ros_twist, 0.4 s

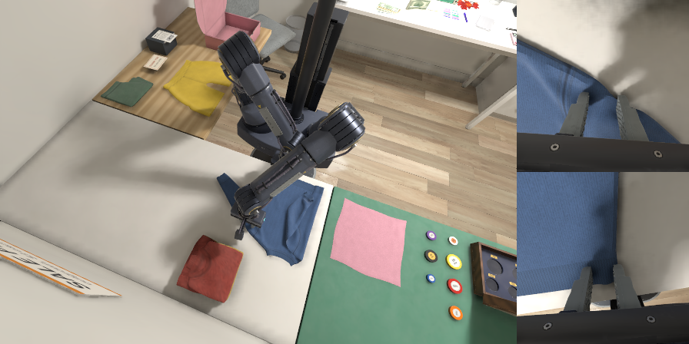R 288 56 15, 0 0 -100, -7 -100 0, 24. L 530 5 14, 0 0 -100, 0 -100 0, 32. Base. Camera 770 96 864, -47 -14 -87, -39 92 6

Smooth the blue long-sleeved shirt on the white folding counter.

right_twist: {linear: {x: -0.001, y: -0.001, z: -0.002}, angular: {x: 0.00, y: 0.00, z: 0.00}}
right_gripper: {position: 0.017}
left_twist: {linear: {x: 0.000, y: 0.000, z: -0.001}, angular: {x: 0.00, y: 0.00, z: 0.00}}
left_gripper: {position: 0.025}
cmd_vel: {linear: {x: 0.000, y: 0.000}, angular: {z: 0.000}}
